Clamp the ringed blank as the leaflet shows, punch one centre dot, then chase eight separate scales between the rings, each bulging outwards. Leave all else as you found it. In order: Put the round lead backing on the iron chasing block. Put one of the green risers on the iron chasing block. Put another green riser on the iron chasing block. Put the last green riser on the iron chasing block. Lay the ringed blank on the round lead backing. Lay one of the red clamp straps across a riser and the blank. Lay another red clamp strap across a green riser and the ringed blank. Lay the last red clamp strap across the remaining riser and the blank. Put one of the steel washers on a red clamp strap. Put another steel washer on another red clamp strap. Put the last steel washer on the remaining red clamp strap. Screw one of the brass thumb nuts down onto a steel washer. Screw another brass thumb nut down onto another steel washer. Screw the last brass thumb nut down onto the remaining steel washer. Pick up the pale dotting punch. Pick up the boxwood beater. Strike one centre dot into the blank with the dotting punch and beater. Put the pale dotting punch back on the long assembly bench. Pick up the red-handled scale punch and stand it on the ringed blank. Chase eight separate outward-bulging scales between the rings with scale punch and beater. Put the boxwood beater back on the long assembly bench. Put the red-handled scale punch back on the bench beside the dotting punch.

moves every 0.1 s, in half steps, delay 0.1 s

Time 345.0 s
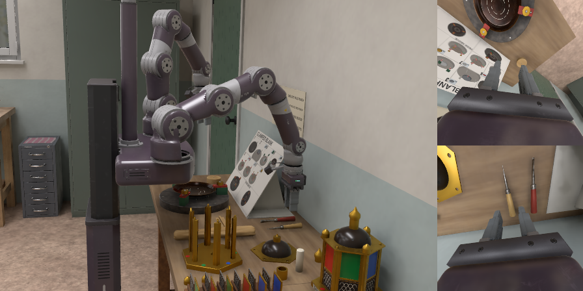C512 R565648644500600500479500598037e529533626 L484590738508599506435500576040e448487693

hold
hold
hold
hold
L494496497500500500500
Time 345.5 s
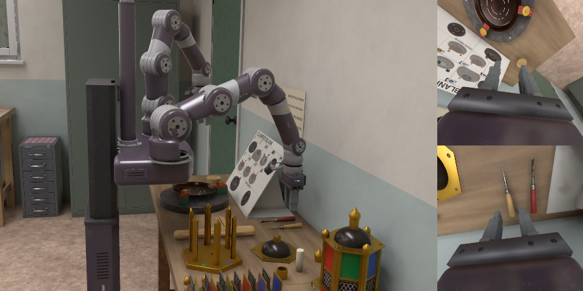C512 R566649644500600500479500598037e530534626 L486590739508600506435500576040e449487694

hold
hold
R508516500
R518540502500498500500
R524558502500496500500
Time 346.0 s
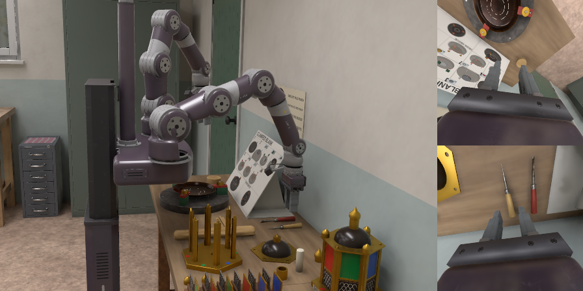C512 R567651645500600500479500598037e530535627 L485590739507600506435500576040e449487694

R527566502500496500500
R518562502
R507550499501498499500
R501530499
R499510499
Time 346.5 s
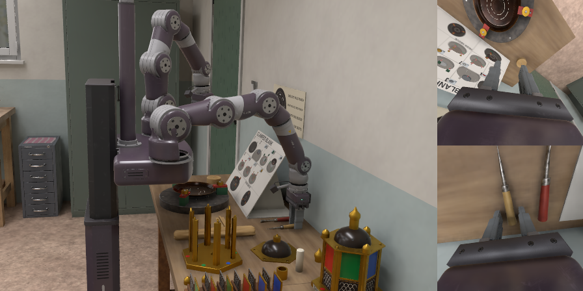C512 R572667645499600500476499597037e535553628 L486590739507600506435500576040e449487694

hold
R499498499499500499464
R499498499
hold
hold
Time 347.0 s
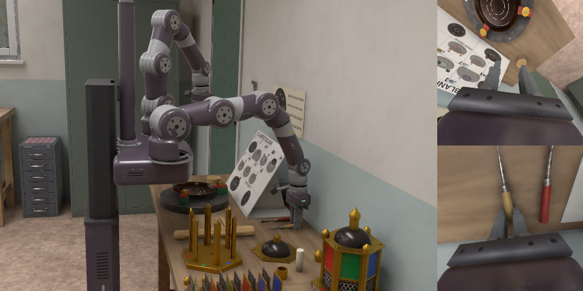C512 R572667645500600500476500597017e535553628 L485590739507600506435500576040e449487694

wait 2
R496474498 L515504478501502499518
R492446497 L534510454500506497500
R479424490 L550516433502510496500
R465416478501504501500 L562518420503512494500
R466432450501512501500 L566520413502512493500
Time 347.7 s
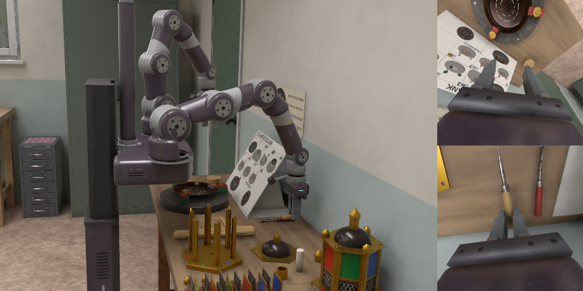C512 R568653643501600500477500597017e532538626 L496593726509599507440500580058e451487692

R471454420501520501500 L566520410499512493500
R477474400499526501500 L570522409499512493500
R483484395499528501500 L570522409500512494500
R484490393499528501500 L570522409500512494500
R483490392499528501500 L568522408499514493500
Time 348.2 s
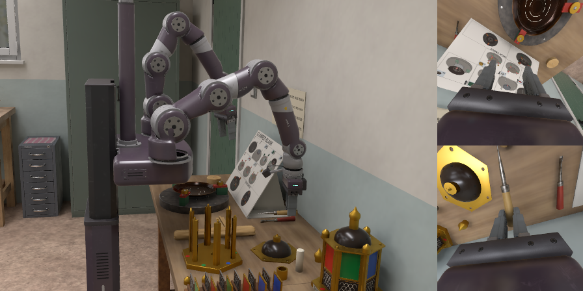C512 R562646619500600501499499600017e531526611 L514600703514599508449500586058e462490690

R482488393499530501500 L560522407499514493500
R482488393499530499500 L555522401500512492500
R483488395499528499500 L545522399500512492500
R483488392499528501500 L537524396499514493500
R483488392499530501500 L527524392500514494500
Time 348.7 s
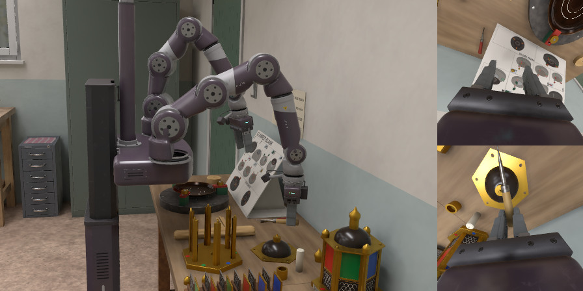C512 R558643591500600501526499597017e530521591 L527606677520598507459501591058e474495681

R482488393499530501500 L520524390500512494500
R482488393497530500500 L514524390500512494500
R482488393497528500500 L511524390500512494500
R483488395499528501500 L511524393500512494500
R483488395500530500500 L511524393500512494500
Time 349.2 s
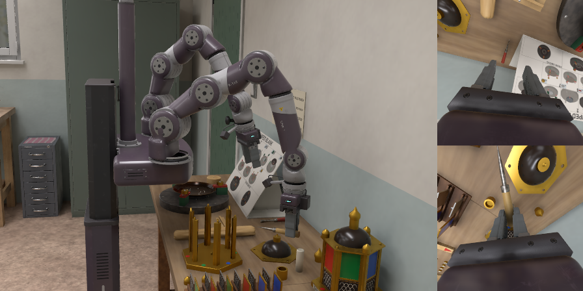C512 R554641566500600501548499588017e527520576 L531612651524597508468500595058e479501669

R483488395499530499500 L513524394500512494500
R483488395497528500500 L511522401500512494500
R483488395499528501500 L506516422502510496500
R483486395499528501500 L503510448500506497500
R481486399497528500500 L501504475
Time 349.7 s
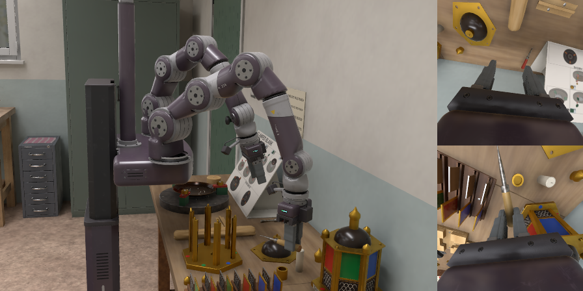C512 R550638535500600501571499570017e518521556 L535618626528596508478499597058e484511652

R483488406497526500500 L499502493
R488490426497520500500 L500498500499502499500
R490492449497514500500 L499498501
R494494473499508499500
hold
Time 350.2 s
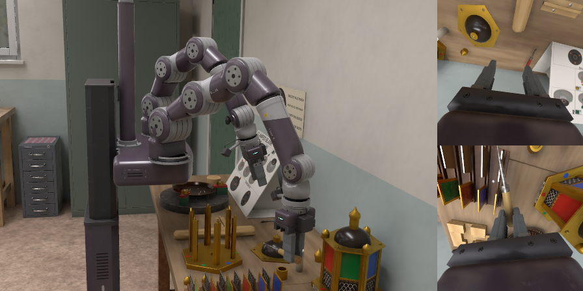C512 R547636518501600500582499558017e514524547 L535618624529596507479500598058e484511651

hold
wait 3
R498496504 L498498504
L497498506
hold
hold
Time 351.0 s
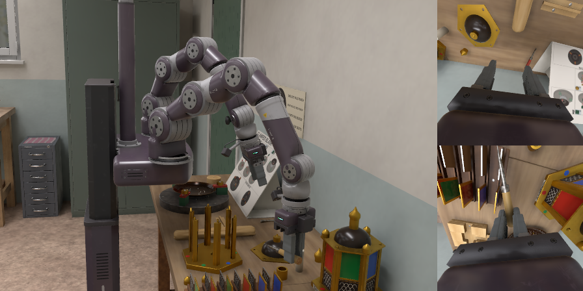C512 R547636518501600500582499558017e514524548 L535618625529596507479500598058e484511651

R499498501 L499498501
hold
B493500500
B481501500
R493496501500500500500 B468502499
B456503499
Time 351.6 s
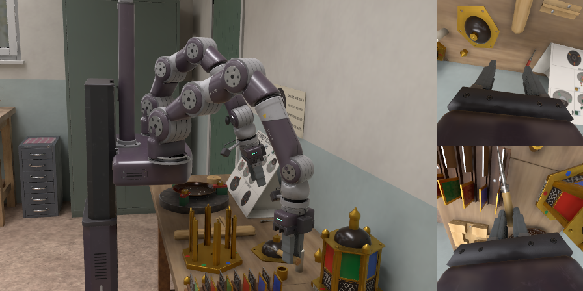C512 R544637517500600500582500558017e507524546 L531619624528596507479500598058e476511650

B446503499
B440503499
B437503498
B439503498
B440503498
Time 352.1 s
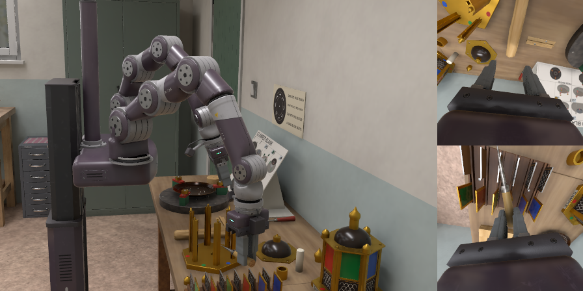C512 R511636511501600500582499557017e476524541 L499618619529595506479500598058e445511645

R500498503 B446503499
B455503499
B467502499
B479501499
B492500500
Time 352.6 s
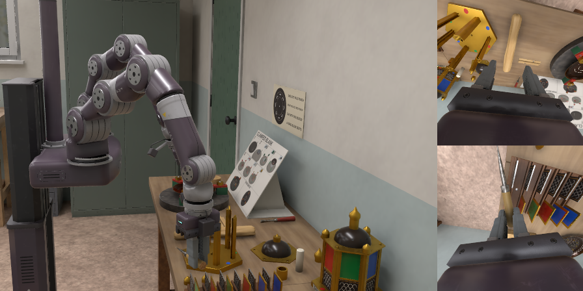C512 R486636507501600500582499557017e454524537 L474618615530595506480500598058e424511642

hold
hold
hold
hold
hold
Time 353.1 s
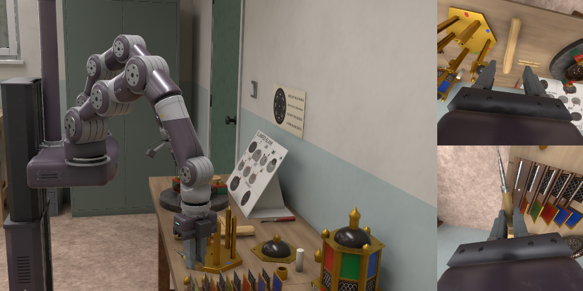C512 R487636507500600500582500557017e453524537 L475619615529596506480500598058e424511642

hold
hold
L499502501
L499516501
L497534503
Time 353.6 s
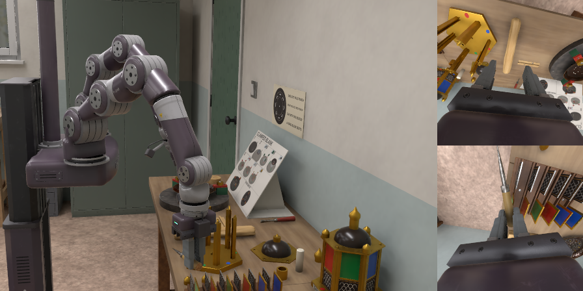C512 R486636507500600500582500557017e453524537 L475619614529596506480500598058e424512641

L497550503
L499558501
L499550501
L499534501
L496516501
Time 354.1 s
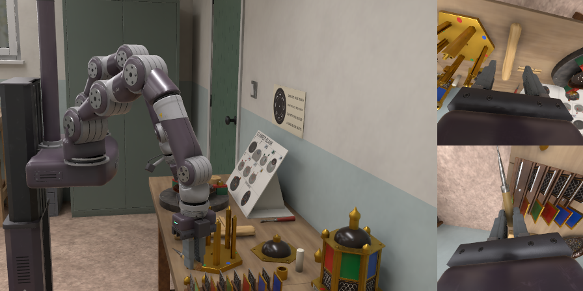C512 R486636507500600500582500557017e453524537 L475632614529596507480499598058e429521637

hold
hold
hold
L515516507502500490500
L536536512503500480500
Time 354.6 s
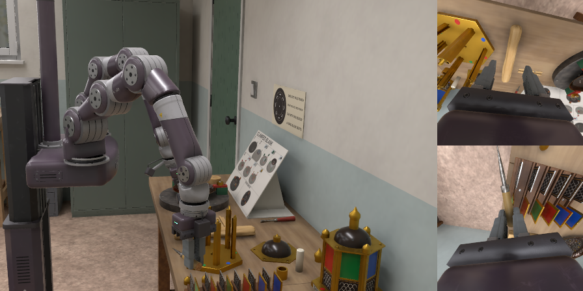C512 R486636507500600500582500557017e453524537 L475634614530595507480500598058e429523637

L553554518505500470500
L565564522507500463500
L567568522508500462500
L562566519507500463500
L543562514504500472500
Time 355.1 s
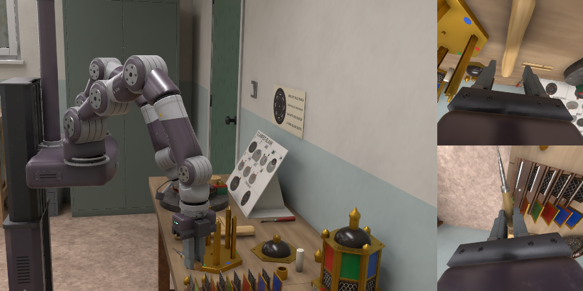C512 R486636507501600500582500557017e453524537 L491651619554583513479499598058e431548637

L522554509502500482500
L508546506
L501538501
L499524501
hold
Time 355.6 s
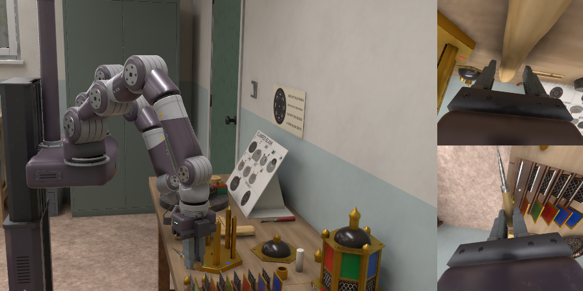C512 R486636507500600500582500557017e453524537 L496664621563577514479499598058e432562637

hold
L497498503500500500460
L497498503500500500460
L499498501500500500460
L499498501500500500490
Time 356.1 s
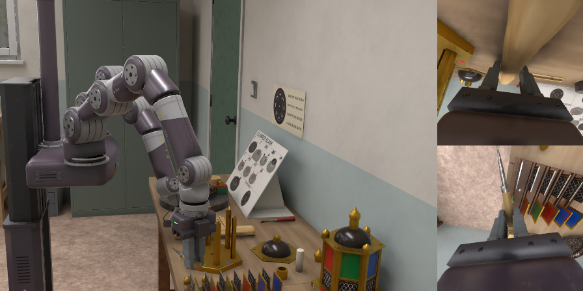C512 R486636507500600500582500557017e453524537 L496664621563577514479499598043e432562637

L499498501500500500490
L499498501499500499490
hold
hold
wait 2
R480498516 L497472500
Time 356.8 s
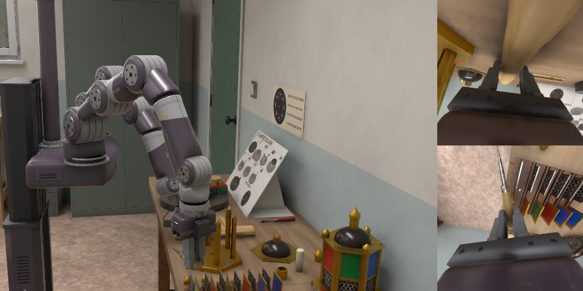C512 R486636507500600500582500557017e453524537 L496664621563576514479500598043e432562637

R461498534 L497444500
R445496549 L499416501
R438494556 L498400504501502501500
R446496548 L504402502503514506500
R464498534 L511418500505528511500
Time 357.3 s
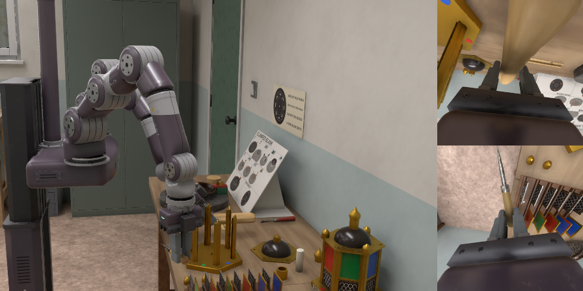C512 R476636516501600500582499557017e450517540 L496649621562577513480500598043e430548639

R481500518 L520448498508546517500
L526472498508562520500
L528480498504572516500
L528478501501576507500
L527472502497574497500
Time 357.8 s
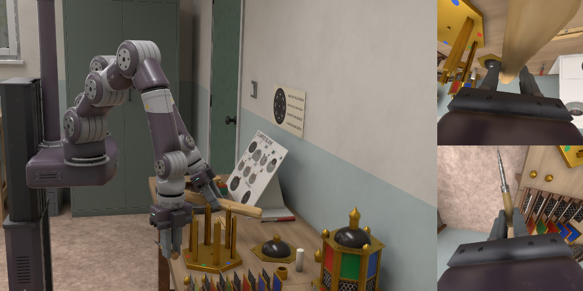C512 R472636521500600500582500557017e449515542 L502637619549586485534496594043e437532650

L525464504495572489500
Re501500499 L527458508493572479500e487532559
Re503502497 L527456513492568469500e483540558
Re501500499 L525452518491564462500e486540552
L525448520491560456500
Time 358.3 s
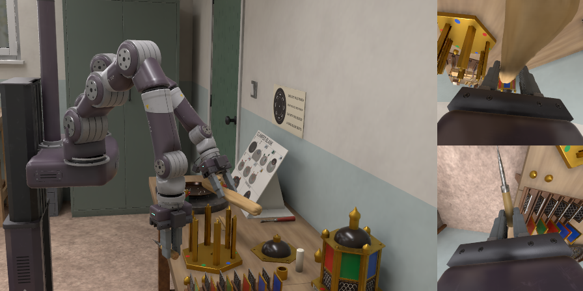C512 R471636521500600500582500557017e449515541 L509628620541578452582492557043e436537662

L523446528491556450500
L520446533492552445500
L516446537490546440500
L513446543492540436500
L510444548493536432500
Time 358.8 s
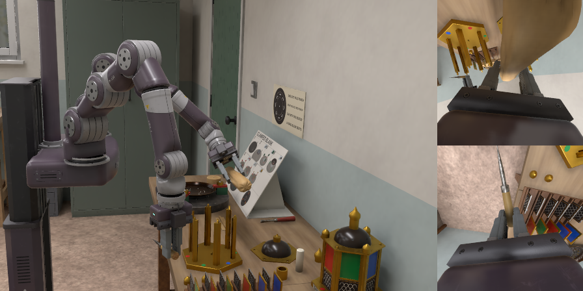C512 R471636521500600500582500557017e449515541 L516615627540552425587452514043e435546675

L504448551493532432500e507526540
L498450557493526429500e512518541
L496452559493522426500
L491456561496516426500e508524537
L487466559496512432500e509526536
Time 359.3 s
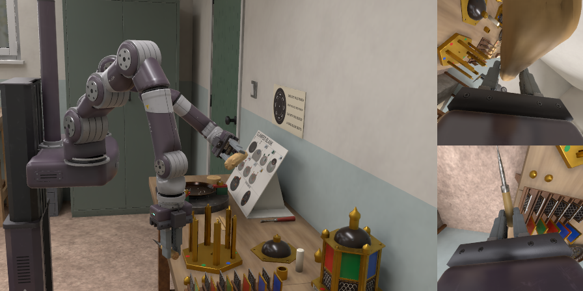C512 R471636521500600500582500557017e449515541 L517600643541517410535406498043e436553687

Re499502501 L489476546497508448500e508526529
L492484532497504465500e509516521
L495490515498502483500e508504512
L496498504e504504504
L496498498499500499500
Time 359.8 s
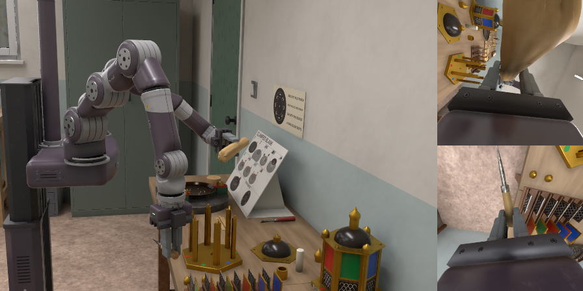C512 R471636521500600500582500557017e449516541 L516595652540500408500400500043e438557692

hold
L496498501
hold
B499506500
B498516500
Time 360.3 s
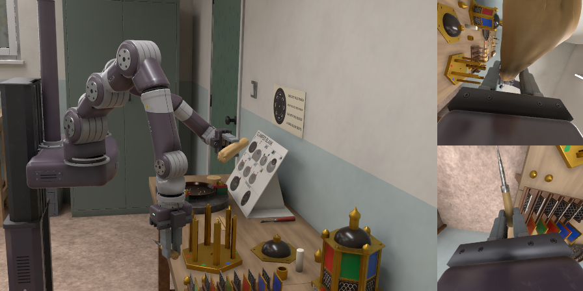C512 R471636521500600500582500557017e448515542 L516596652540500408500400500043e437557693

B497527501
B496538501
B494548502
B493555502
B493560502
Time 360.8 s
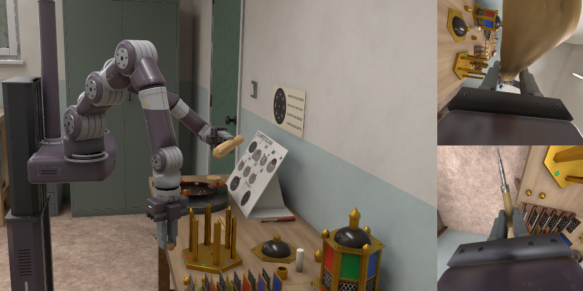C512 R466636540500600500582500557017e442515563 L510596671540500409500400500043e430557714

B493564502
B492566502
B492567502
R497496503 B492563502
B493559502
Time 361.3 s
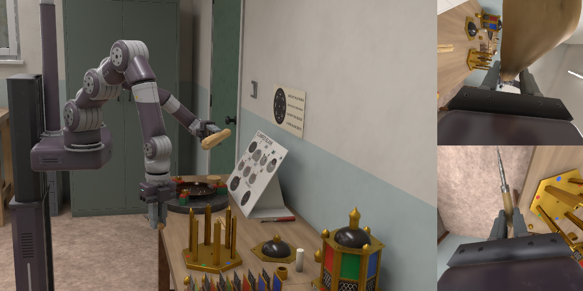C512 R455636574500600500582500558017e431515597 L498596706541500409500400500043e418557747

B494553502
B495545501
B496536501
B497525501
B498514501
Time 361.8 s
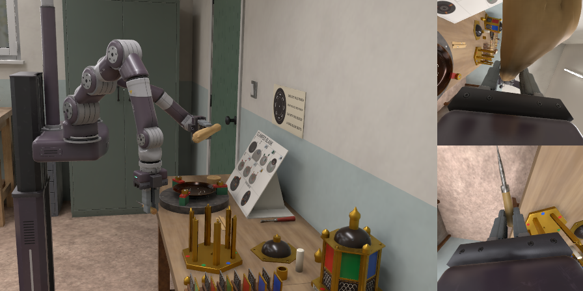C512 R447636599500600500581500558017e424515619 L490596731541500409500400500043e410557769

hold
hold
hold
hold
hold
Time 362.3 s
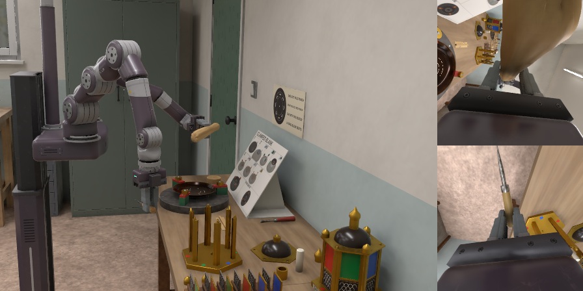C512 R447637599500600500581500558017e424515620 L489596731542500409500400500043e410557770

hold
hold
hold
R514480492493500490500 L502496496
R536458485485498481500 L504496493
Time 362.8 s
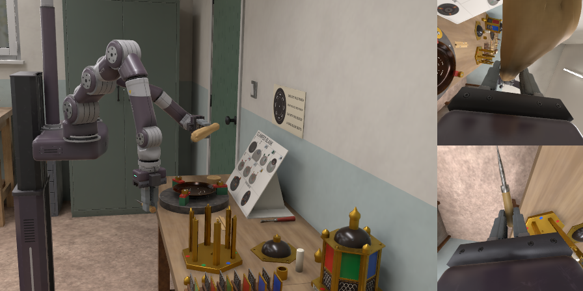C512 R447636600501600500581499558017e423514621 L489596732542500409500400500043e410557770

R561444495475492471500
R579444511470488462500 L499496501
R569454523473486465500
R552466531477486472500 L499496501500502500500
R546472534481488477500 L497496500
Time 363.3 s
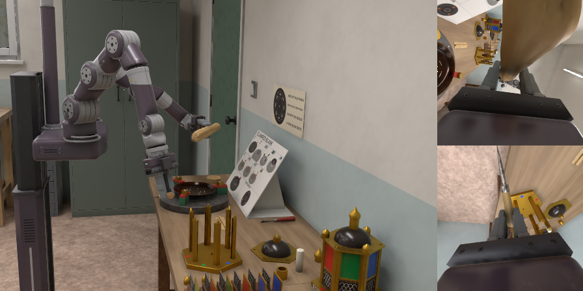C512 R464624600529593479574492566017e422507631 L490595731541500409500400500043e411557769

R544474541482486475500
R549470564477478470500
R551468586474474464500
R547468599476472463500
R538474604477470464500
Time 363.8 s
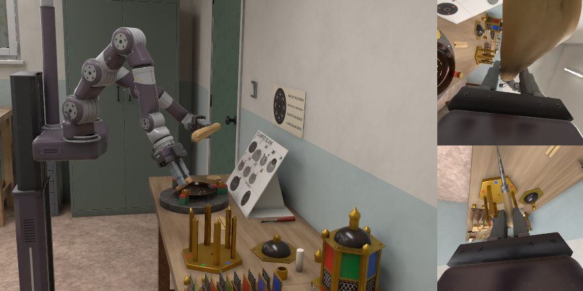C512 R477617616557576468559490580017e427506644 L490595731541500409500400500043e411557769

R530478607481468466500
R524482610484468468500
R517486611487468471500
R511490613489468471500
R505492613489468471500
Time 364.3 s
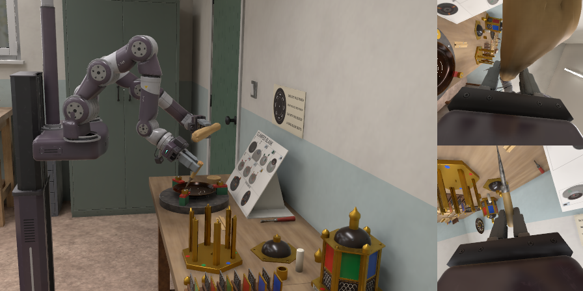C512 R485612645583551477531492595017e436514660 L490595731541500409500400500043e411557769

R501494615491468473500
R496496614492468474500
R490498614495468474500
R486500616498468474500
R483504616498468474500
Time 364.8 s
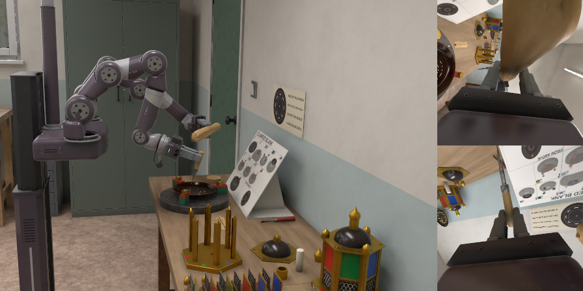C512 R485610672595530497505495600017e440525676 L490595731541500409500400500043e411557769

R481510611498470477500
R479514608499472479500
R477518604499474479500
R482526591499476482500
R487540562500482489500
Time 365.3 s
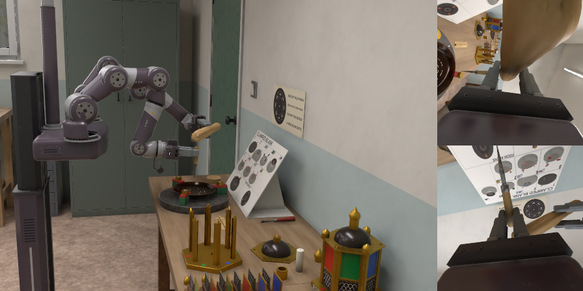C512 R480613704597507524476499597017e437545700 L490595731541500409500400500043e411557769

R491550531502490496500
R495550510501496499500
R499540501
R499522499
hold
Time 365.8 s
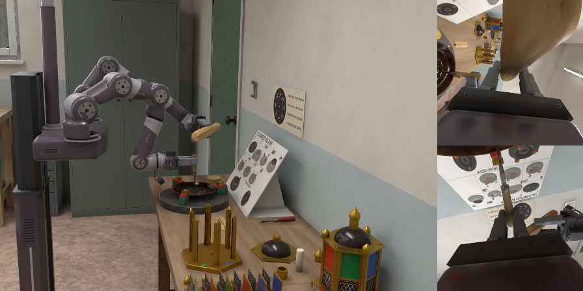C512 R479625711595503530470500595017e438557703 L490595731541500409500400500043e411557769

hold
hold
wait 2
R499498496 L497496497
hold
hold
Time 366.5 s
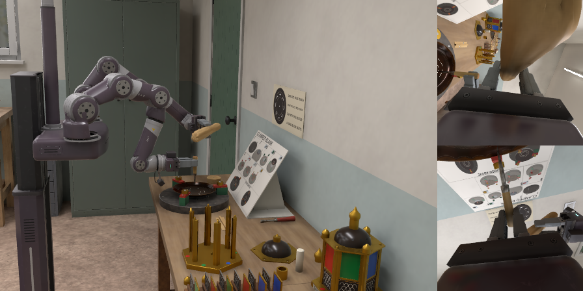C512 R479625710595503530470500595017e438557703 L490595731541500409500400500043e410557769

hold
hold
R497502497499500499500
R497506497
R497508497500500497500 L497498497
R497506497
